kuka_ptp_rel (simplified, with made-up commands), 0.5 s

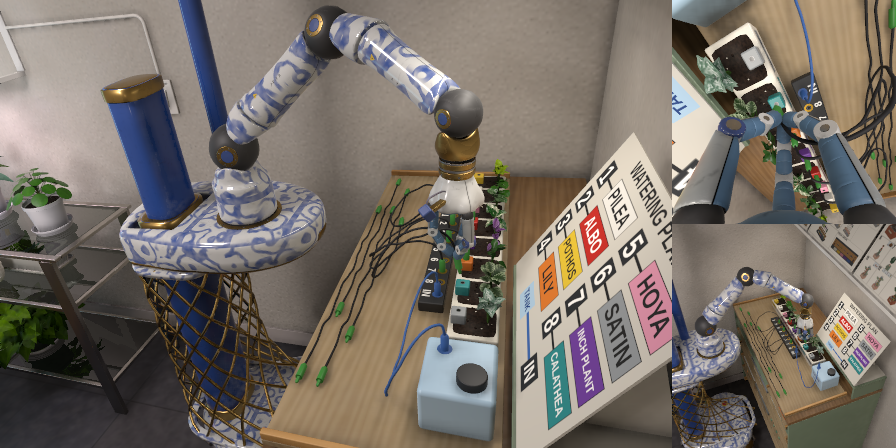R joints -10 43 -43 83 30 66 -162, 561 -159 163, -1 -2 -100, -56 83 0, 2, tips 0 -12 146, 6 3 147, -8 4 147. Torso joints 583. Base. Camera 622 -910 661, -31 81 -50, 95 29 -11

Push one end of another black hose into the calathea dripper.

PTP_REL {A1 -0.38, A2 0.82, A3 0.83, A4 0.45, A5 0.35, A6 -1.36, A7 0.64}
GRIP(0.0)
